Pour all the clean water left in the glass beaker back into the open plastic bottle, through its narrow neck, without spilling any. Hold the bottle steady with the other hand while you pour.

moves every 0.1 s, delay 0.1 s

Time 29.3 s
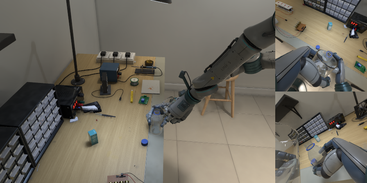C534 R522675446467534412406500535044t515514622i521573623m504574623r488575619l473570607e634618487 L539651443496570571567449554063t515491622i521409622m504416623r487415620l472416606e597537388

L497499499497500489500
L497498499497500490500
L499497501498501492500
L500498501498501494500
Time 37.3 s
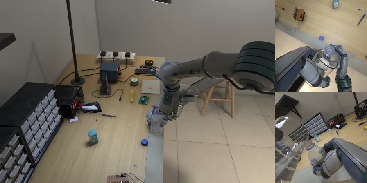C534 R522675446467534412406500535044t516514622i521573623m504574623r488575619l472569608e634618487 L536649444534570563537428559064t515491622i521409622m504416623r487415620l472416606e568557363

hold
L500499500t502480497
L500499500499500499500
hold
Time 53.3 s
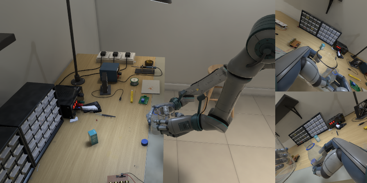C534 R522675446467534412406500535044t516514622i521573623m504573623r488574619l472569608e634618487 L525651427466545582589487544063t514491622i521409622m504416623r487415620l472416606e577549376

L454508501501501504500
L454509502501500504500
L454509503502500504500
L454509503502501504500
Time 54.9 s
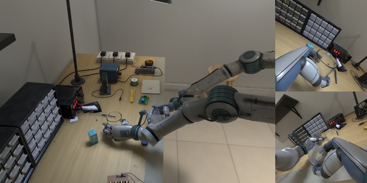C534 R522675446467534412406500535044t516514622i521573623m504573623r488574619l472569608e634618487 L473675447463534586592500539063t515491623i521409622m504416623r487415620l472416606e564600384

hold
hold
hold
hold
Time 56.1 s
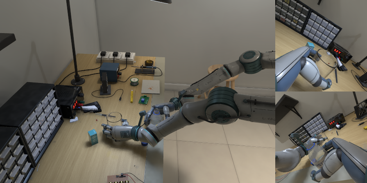C534 R522675446467534412406500535078t515501622i521594622m504594623r488594620l472590604e634618487 L473676448463534586592500540084t515501623i521400620m504405623r487404620l473407603e564602384

Li500501500r500496499l499495498
R502499504 L502499496i500503501
R504498510 L505497490
R506496518 L509495481
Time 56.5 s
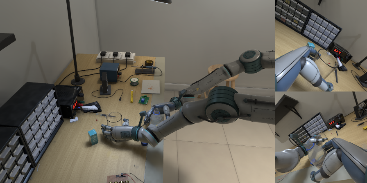C534 R522675447467534412406500535080t515500622i521595622m503595623r488596620l472594602e635618488 L474676446463534586592500540093t515507622i521398620m504398623r487398619l472401600e564601384

R509493524 L514493474
R511489529 L521493470500501500500
R511485531 L528493473
R509481530 L534493476499502500500
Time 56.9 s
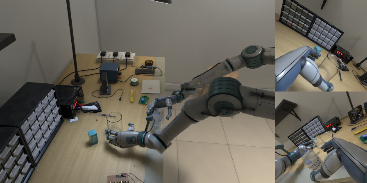C534 R526671458467534412406500535080t515500622i521595622m503595623r488596620l472594602e638614493 L481673435463535586592500539093t515507622i521399620m504398623r487398619l472400600e562590380

R508477528 L540493478499503500500
R506481521 L542494483500503499500
R504486514 L544494488500504499500
R502493507 L543494497499504500500e507482507
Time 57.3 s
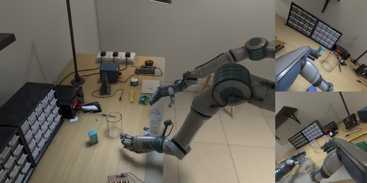C534 R530662470467534412406500535080t515500622i521595622m503595623r488596620l472594602e643606500 L501670426467536587594500535093t515507622i521399620m504398623r487398619l472400600e563576376

L545495504499503500500
L544495509500503500500
L542494511500503500500
L532496509500503500500
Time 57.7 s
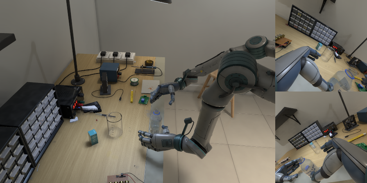C534 R530661471467534412406501535080t515500622i521595622m503595623r488596620l472594602e643606501 L518668428470537588595500532093t515507622i521399620m504398623r487398619l472400600e566571380

L522498507
L512500504
hold
hold
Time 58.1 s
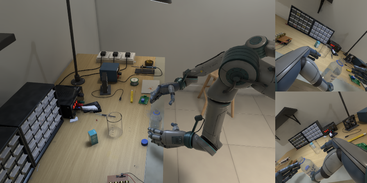C534 R530661471467534412406501535080t515500622i521595622m503595623r488596620l472594602e643606501 L527667430472537588595500530093t515507622i521399620m504398623r487398619l472400600e568569383

hold
L497502506t500494500i500502501m500505500r500506500l500504502
L495505514
L492507522m500505500
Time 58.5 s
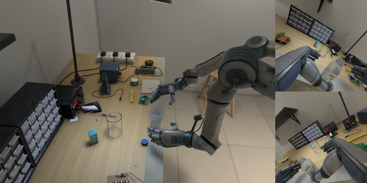C534 R530661470467534412406501535080t515500622i521595622m503595623r488596620l472594602e643606501 L526667432472537589595500530089t515504622i521400620m504400623r487401619l472402601e568569383

L490508528i500504501r500501500
L491507528t500495500i500502500
L492505525t500499500i500503501
L494503519499500500500t500496500i500499500m500501500
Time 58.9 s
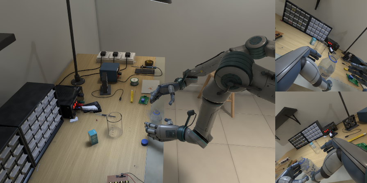C534 R530661470467534412406501535080t515500622i521595622m503595623r488596620l472594602e643606501 L522671445472537589595500530081t516499622i521404621m504403623r487403619l472404601e568575388

L496502512t499502500i500501500
L498500506
hold
Lt500501500
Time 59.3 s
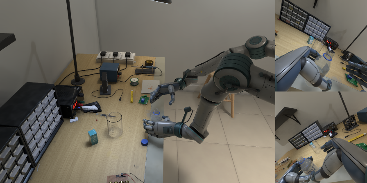C534 R530661470467534412406501535080t515500622i521595622m503595623r488596620l472594602e643606501 L521671449472538588595500530081t515501622i521405621m504404623r487403619l472404601e568576389

Li500501501
Lt500495500i500516502m500505500r500506500l500501501
Li500515502
Li500510501m500505500r500506500l500502501
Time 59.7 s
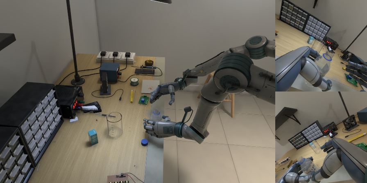C534 R530661470467534412406501535080t515500622i521595622m503595623r488596620l472594602e643606501 L521671449472538588595500530070t515497622i521416623m504408623r487408619l472405602e568576389

Lt500496500i500505500m500505500r500506500l500503501
Lm500505500r500506500l500504502
Lt500497500i500504500m500505500r500506500
Lt500497500i500504500m500505500r500506500l500501500
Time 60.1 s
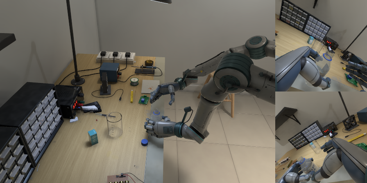C534 R530661470467534412406501535080t515500622i521595622m503595623r488596620l472594602e643606501 L521671449472538588595500530061t515493622i521421623m504413623r487415619l472409604e568576389

Lt500496500i500504500m500505500r500505500l500503501
Lt500496500i500505500m500505500r500505500l500504501
Lt500496500i500506500m500505500r500505500
Lt500496500i500506500m500505500r500505500
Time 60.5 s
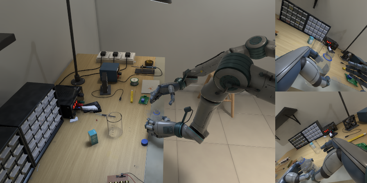C534 R530661470467534412406501535080t515500622i521595622m503595623r488596620l472594602e643606501 L521671449472538588595500530052t515489622i521426623m504419623r487420619l472412605e568576389

Lt500496500i501500500m500505500r500505500l500499500
Lt500499500m500505500r500505500l500498500
Lt500501500i500499500m500505500r500505500l500499500
Lm500505500r500499500l500503501
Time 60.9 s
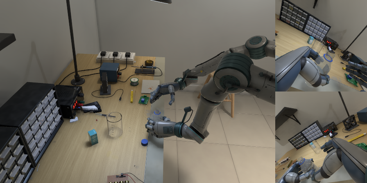C534 R530661470467534412406501535080t515500622i521595622m503595623r488596620l472594602e643606501 L521671449472538588595500530046t515487622i521427623m504425623r487425619l472412605e568576389

Lm500505500r500499500
Lm500505500l500504501
Lt500498500i500503500m500501500l501508502
Lt500490499i500507499m500501499r500501500l501518502
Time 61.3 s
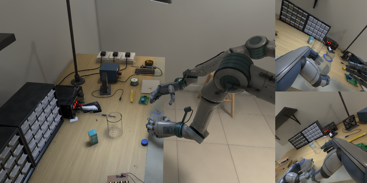C534 R530661470467534412406501535080t515500622i521595622m503595623r488596620l472594602e643606501 L521671449472538588595500530045t515488622i521428623m504430623r487425619l472417606e568576389

Lt501483497i500510498m500503498r500502500
Lt501480496i500511498m500506498r500503500
Ll500502500
Lt500482496i500511498m500507498r500503500
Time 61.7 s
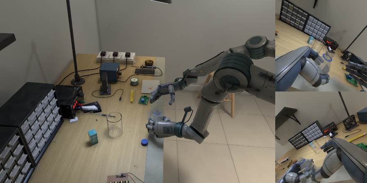C534 R530661470467534412406501535080t515500622i521595622m503595623r488596620l472594602e643606501 L521671449472538588595500530040t516485622i521430623m504430623r487427620l473431608e568576389

hold
hold
L500496500
L499491499r501504499
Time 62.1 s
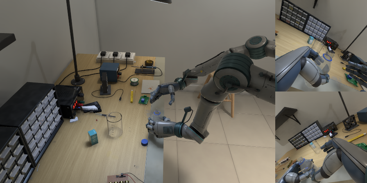C534 R530661470467534412406501535080t515500622i521595622m503595623r488596620l472594602e643606501 L521671449472538588595500530040t516485622i521430623m504430623r487427620l472430608e568576388

L494487495500501500500
L488485490500503500500
L479484483500504500500
L472486477500505500500
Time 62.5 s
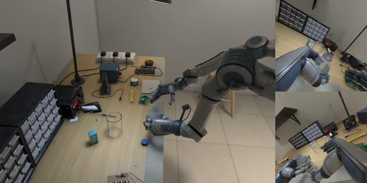C534 R530661471467534412406501535080t515500622i521595622m503595623r488596620l472594602e643606501 L517665446475538589596500527040t516485622i521430623m504430623r488427619l472430608e568572385

L468487473500506500500
L468488472500507499500e493495472
L467490471500507500500
L467492472500507500500
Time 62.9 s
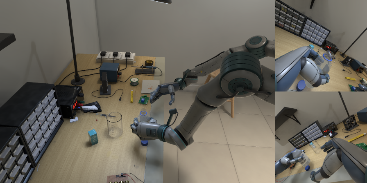C534 R530661470467534412406501535080t515500622i521595622m503595623r488596620l472594602e643606501 L502659433484538591599500517040t516485622i521430623m504430623r488427619l472430608e564568370

L466497471500506500500
L467502472500506500500
L467507472500506500500
L467510472500506500500
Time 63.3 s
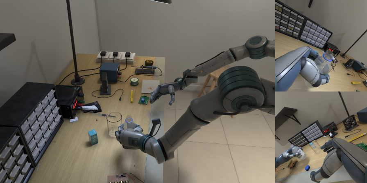C534 R530661470467534412406501535080t515500622i521595622m503595623r488596620l472594602e643606501 L489659422492537592600500508040t516485622i521430623m504430622r488427619l472430608e561573362

L468511473500507500500t499482496i499511498r500502500l502502500
L469512474500506500500
L473513478500505500500
L479514483500504500500r500503499l501500500
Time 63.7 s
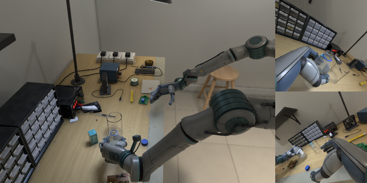C534 R530661470467534412406501535080t515500622i521595622m503595623r488596620l472594602e643606501 L474666409503537593600500497040t516485622i521430623m504430623r488427620l473430608e558591359

L489514491
L495513496
L498508499l500499500
L500504500
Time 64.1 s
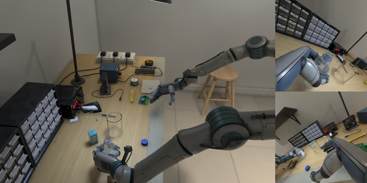C534 R530661471467534412406501535080t515500622i521595622m503595623r488596620l472594602e643606501 L471671406505537593600500495040t515485622i521430623m504430623r487427619l473429608e559600359

L500502500
L500502500
hold
hold
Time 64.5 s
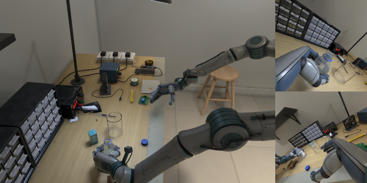C534 R530661470467534412406500535080t515500622i521595622m503595623r488596620l472594602e643606501 L471671406504537593600500496040t515485622i521430623m504430622r487427619l473429608e559602359

Lt499491498i500506499m500503499r500501500
Lt499500500i499500500m500499500r500499500
Lt500502500i500498500m500498500r500498500l500498500
Lt500504500i500496500m500496500r500496500l500495500
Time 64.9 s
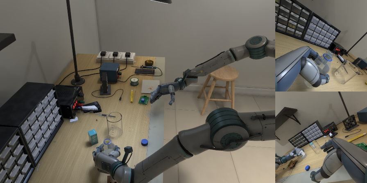C534 R530661470467534412406501535080t515500622i521595622m503595623r488596620l472594602e643606501 L470671406504537593600500496042t516486622i520429623m504428623r487426619l473428608e559602359

Lt500510500i500486500m500488500r500489500l500486497
Lt499520499i500477499m500480501r500483500l500482495
Lt499514499m500480500r500485500
Lt499505500r500489500
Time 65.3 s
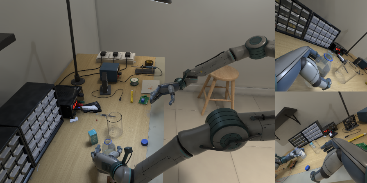C534 R530661470467534412406501535080t515500622i521595622m503595623r488596620l472594602e643606501 L470672406504537593600500496074t515500622i521411623m504413623r487412620l473413605e559602359

Lt500498500r500494500l499494498
Lr500496500
L500500497
L500498492
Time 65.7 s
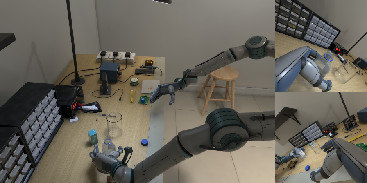C534 R530661470467534412406501535080t515500622i521595622m503595623r488596620l472594602e643606501 L470671406504537593600500496081t515501622i521405621m504404623r487404620l472405602e559602359

L499496484
L499494475
L499490470
L498484469
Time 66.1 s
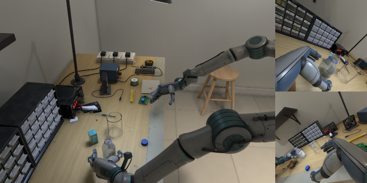C534 R530661470467534412406501535080t515500622i521595622m503595623r488596620l472594602e643606501 L470669396504537593600500496081t515501622i521405621m504404623r487403620l472405602e558599355

L498479469
L499475471
L499477477
L499483484
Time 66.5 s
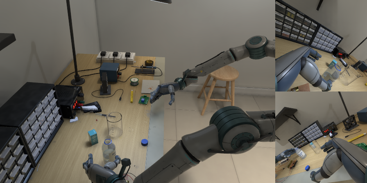C534 R530661470467534412406501535080t515500622i521595622m503595623r488596620l472594602e643606501 L470660385504537593600500496081t515501622i521405621m504404623r487403620l472405602e558593350

L499490491
hold
L500499499
L500500500
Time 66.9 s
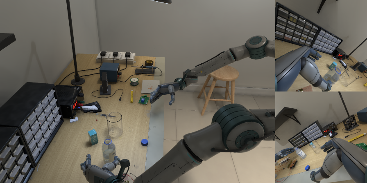C534 R530661470467534412406501535080t515500622i521595622m503595623r488596620l472594602e643606501 L469656381504537593600500496081t515501622i521405621m504404623r487403620l472405602e559590348

hold
hold
hold
hold
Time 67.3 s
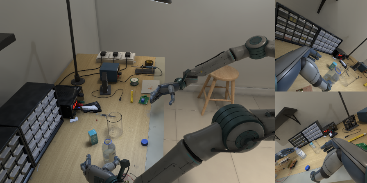C534 R530661470467534412406501535080t515500622i521595622m503595623r488596620l472594602e643606501 L469656381504537593600500496081t515501622i521405621m504404623r487403620l472405602e559590348

hold
hold
hold
hold
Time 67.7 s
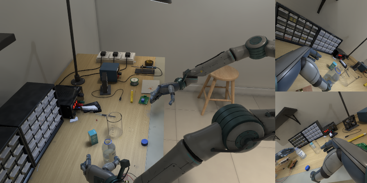C534 R530661470467534412406501535080t515500622i521595622m503595623r488596620l472594602e643606501 L469656381504537593600500496081t515501622i521405621m504404623r487403620l472405602e559590348

hold
hold
hold
hold
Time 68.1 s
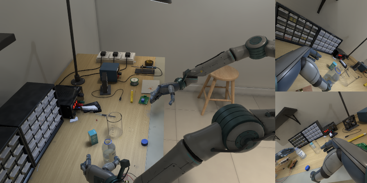C534 R530661470467534412406501535080t515500622i521595622m503595623r488596620l472594602e643606501 L469656381504537593600500496081t515501622i521405621m504404623r487403620l472405602e559590348

hold
hold
hold
hold
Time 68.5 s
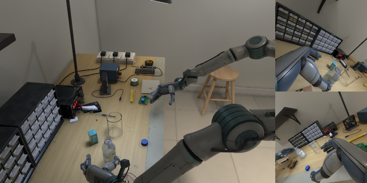C534 R530661470467534412406501535080t515500622i521595622m503595623r488596620l472594602e643606501 L469656381504537593600500496081t515501622i521405621m504404623r487403620l472405602e559590348

done
